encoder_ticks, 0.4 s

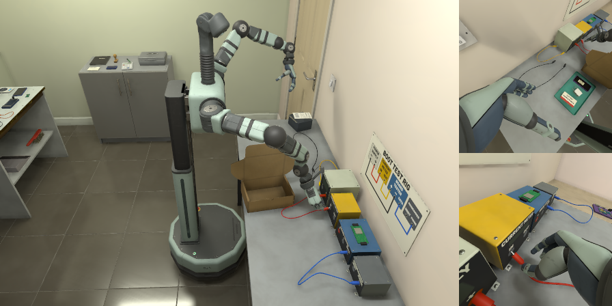R joints 97 38 38 85 50 30 62, 565 -389 64, 51 13 -85, 0 -99 -15, 14, tips 13 21 104, 13 58 106, 5 36 62, -8 34 56. L joints 150 28 0 88 -8 -66 -1, 473 250 372, -61 -42 -67, -79 23 57, 81, tips 13 10 103, 18 -89 104, 3 -89 105, -11 -90 102. Torso joints 807. Base. Camera 109 -1403 1150, 3 80 -60, 100 -4 -1
3156,2475,2485,3015,2617,2388,2759,14,13,21,104,13,58,106,5,36,62,-8,34,56,3759,2361,2050,3052,1951,1297,2041,81,13,10,103,18,-89,104,3,-89,105,-11,-90,102,807,0,0,2048

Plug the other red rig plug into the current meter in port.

3137,2475,2480,3013,2580,2432,2769,14,13,21,104,13,58,106,5,36,63,-8,34,55,3759,2361,2050,3052,1951,1297,2042,81,13,10,103,18,-89,104,3,-89,105,-11,-90,102,807,0,0,2048
